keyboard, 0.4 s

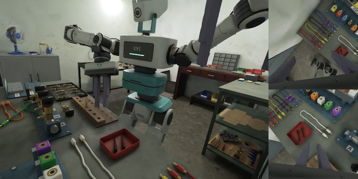R -111 238 495, 8 89 -45, -97 18 18, 24. L 207 20 278, 0 100 0, -100 0 0, 128. Base. Camera 1195, 2 32 95, 100 -8 0

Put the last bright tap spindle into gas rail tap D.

R> a61 r6 w80 i15 e18 l3
